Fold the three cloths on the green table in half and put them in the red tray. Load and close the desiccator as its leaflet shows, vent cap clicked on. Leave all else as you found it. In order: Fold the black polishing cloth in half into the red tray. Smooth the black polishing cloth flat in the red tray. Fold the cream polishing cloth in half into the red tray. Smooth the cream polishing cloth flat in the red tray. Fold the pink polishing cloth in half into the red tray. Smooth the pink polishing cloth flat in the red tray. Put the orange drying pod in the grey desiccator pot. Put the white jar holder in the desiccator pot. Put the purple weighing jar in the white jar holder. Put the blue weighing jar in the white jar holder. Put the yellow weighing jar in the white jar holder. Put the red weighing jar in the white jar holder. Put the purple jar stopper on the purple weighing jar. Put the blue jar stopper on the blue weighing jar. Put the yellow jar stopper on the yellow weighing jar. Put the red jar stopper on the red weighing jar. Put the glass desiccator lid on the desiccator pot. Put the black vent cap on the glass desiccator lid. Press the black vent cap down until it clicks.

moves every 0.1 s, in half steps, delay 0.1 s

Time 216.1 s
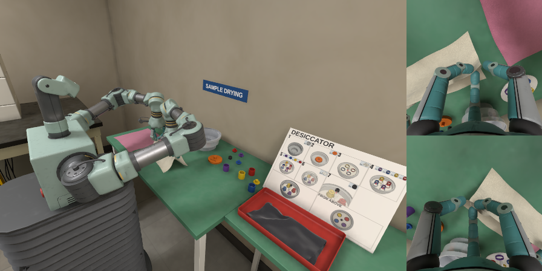C526 R468634468508599489437513576013t500474647i510503642m494501643e491580410 L437634511492599512438486578012t500527647i511496642m495500641e379581536

R494452494499498498500 L490452490498494501500
R493454492 L488452486
R489454488 L484454484500496500500
R482458485 L478456480501498502500
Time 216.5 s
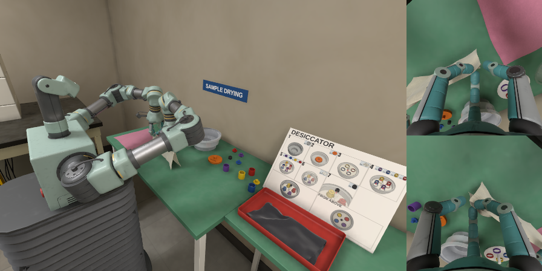C526 R468626468509599489436514575013t500474647i510503642m494501643e490574410 L435626509492599511436486576012t500527647i511496642m495500641e378576534

R478460480500498500500 L473460476
R476462477 L469462474
R472464474 L467466470
R471466473 L467466470
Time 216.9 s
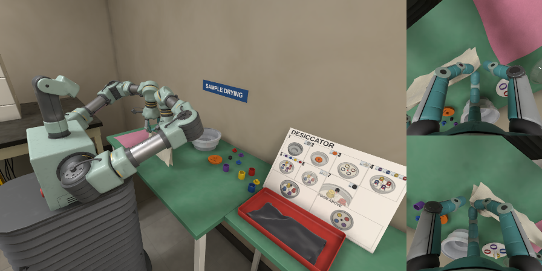C526 R464619465509599489435514575013t500474647i510503642m494501643e488569408 L430619506491599511436486575012t500527647i511496642m495500641e376571534

R471468473 L466468468
R471468473 L467468470
R473472476 L471472473
R478476480 L477476479
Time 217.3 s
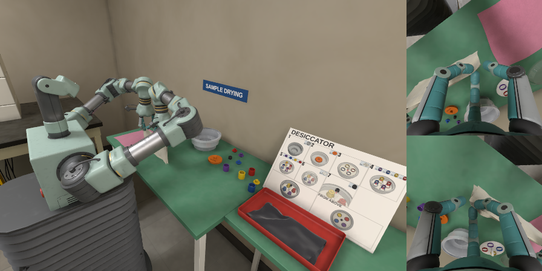C526 R459614460509599489435514575013t500474647i510503642m494501643e488566406 L424614501491599511436486575012t500527647i511496642m495500641e373568533

R485482485 L484482484
R491488491 L489488488
R494494494
hold
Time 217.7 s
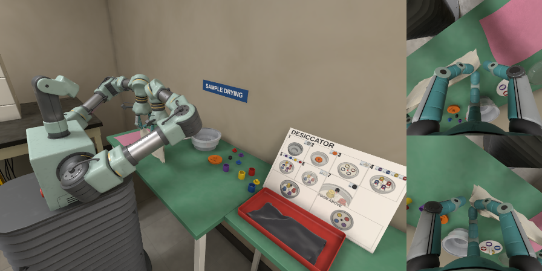C526 R456611458509599489435514575013t500474647i510503642m494501643e487563406 L422611498491599511436486575012t500527647i511496642m495500641e372566533

hold
hold
hold
hold
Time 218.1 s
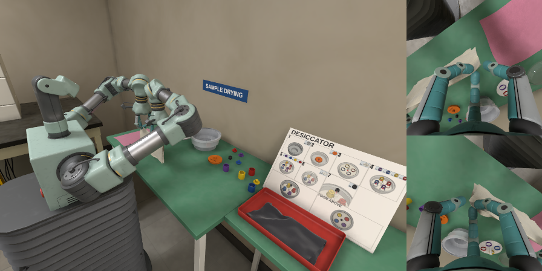C526 R456611458509599489435514575013t500474647i510503642m494501643e487563406 L422611498491599511436486575012t500527647i511496642m495500641e372566533

hold
hold
hold
hold
